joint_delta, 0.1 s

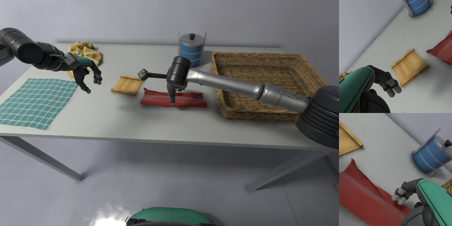R joints 75 20 -84 89 -145 75 -107, 560 15 49, 0 0 -100, 100 1 0, 60, tips 15 9 124, 23 84 125, 7 85 125, -10 40 66, -22 39 59. L joints 66 76 -63 110 69 -56 22, 520 304 129, 0 1 -100, -97 26 0, 35, tips 15 -22 125, 23 -72 126, 6 -72 126, -10 -40 66, -21 -39 59. Torso joints 263. Base. Head 3 46. Camera 124 4 490, 62 4 -79, 5 -100 -1

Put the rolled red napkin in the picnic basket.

R498499499498498497500501t500500500i500500500m500500500r500500500l500500500 L501499500499500499500500t500500500i500500500m500500500r500500500l500500500 B500500500
